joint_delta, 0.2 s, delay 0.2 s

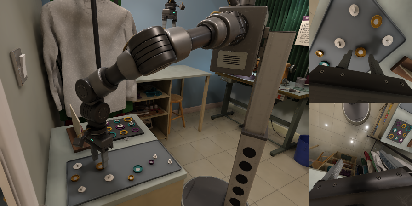R joints 153 -4 -135 100 -27 54 -160, 456 -25 489, 0 0 -100, 0 100 0, 110. L joints 60 76 -92 75 -57 1 -8, 369 657 39, 0 0 -100, 99 -12 0, 49. Torso joints 897. Base. Camera -74 1021 504, 47 -80 -38, -85 -52 3

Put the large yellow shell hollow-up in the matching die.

R501501500501500499500500 L480486496482524503498500 B500500500
